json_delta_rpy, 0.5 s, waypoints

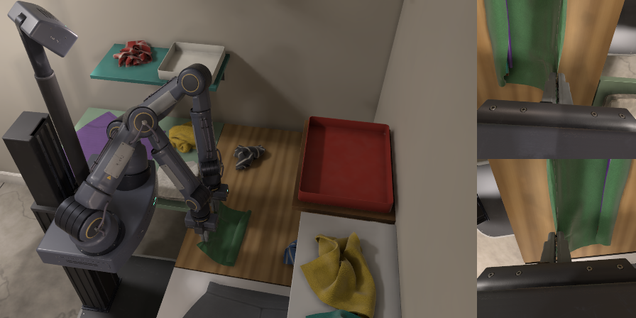R 375 -5 818, 3 0 -100, 100 -5 3, 2. L 384 139 818, 4 -1 -100, -100 6 -4, 2. Base. Camera 681 -927 2154, -13 70 -70, 99 16 -2

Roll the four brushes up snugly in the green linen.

{"right": {"position": {"x": 34.1, "y": -1.2, "z": 35.8}, "rotation": {"roll": -0.2, "pitch": 1.0, "yaw": 0.0}, "grip": 0.03}, "left": {"position": {"x": 33.7, "y": -2.4, "z": 35.7}, "rotation": {"roll": 0.3, "pitch": 1.0, "yaw": 0.0}, "grip": 0.04}, "base": {"forward": -0.1, "left": 0.0, "turn_left": 0.0}}
